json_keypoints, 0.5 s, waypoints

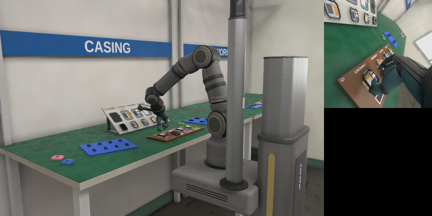R 442 -90 37, 1 0 -100, 15 -99 0, 18, tips 12 18 92, 14 61 93, 6 37 60. Base. Camera -432 948 364, 64 -76 -15, -77 -64 -2
{"arm": {"points": [441.4, -89.8, 157.1, 439.5, -71.1, 37.0, 445.2, -109.0, 37.1], "thumb": [12.5, 18.3, 92.4], "index": [13.9, 61.1, 92.6], "middle": [5.5, 37.2, 59.8]}, "base": [0.0, 0.0, 0.000]}

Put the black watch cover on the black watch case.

{"arm": {"points": [450.3, -109.9, 170.8, 437.2, -96.7, 49.7, 477.9, -125.8, 52.5], "thumb": [12.3, 10.1, 91.7], "index": [12.9, 69.5, 91.6], "middle": [5.5, 36.7, 62.9]}, "base": [0.2, 0.2, 0.000]}
